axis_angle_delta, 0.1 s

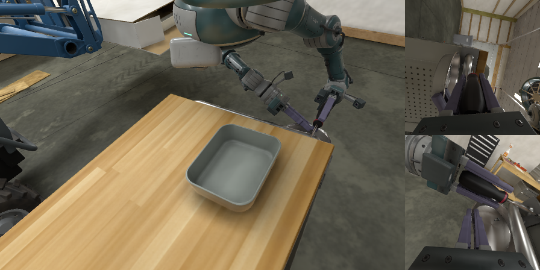R -101 269 843, -28 82 -50, 80 49 35, 5. L -84 311 898, 92 40 1, -11 23 97, 32. Camera 419 609 1395, -30 -66 -69, -84 53 -14

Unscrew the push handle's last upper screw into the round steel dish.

right position: 0.1 0.1 0.1; rotation: 0.64 -0.77 0.01 0.3; gripper: 0.0
left position: 0.4 0.0 -0.1; rotation: -0.91 -0.41 -0.02 31.2; gripper: 0.0
